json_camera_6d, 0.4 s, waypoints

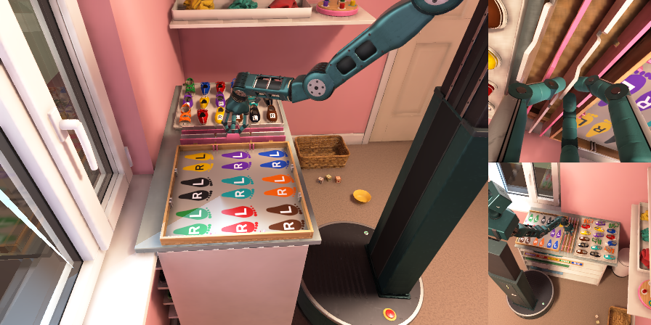R -44 -132 1235, -17 76 63, 5 65 -76, 14, tips 0 -15 153, 13 7 153, -13 8 153. Base. Camera 758, -1 -76 -65
{"arm": {"position": [-0.044, -0.132, 1.235], "rotation": [0.984, 0.095, 0.151, 0.054, 0.647, -0.760], "gripper": 0.014, "thumb": [0.000, -0.015, 0.153], "index": [0.013, 0.007, 0.153], "middle": [-0.013, 0.008, 0.153]}, "base": [0.000, 0.000, 0.000]}

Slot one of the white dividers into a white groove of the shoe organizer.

{"arm": {"position": [-0.043, -0.129, 1.238], "rotation": [0.984, 0.095, 0.151, 0.054, 0.648, -0.760], "gripper": 0.000, "thumb": [0.000, -0.013, 0.152], "index": [0.006, 0.003, 0.153], "middle": [-0.011, 0.006, 0.153]}, "base": [0.000, 0.000, 0.000]}
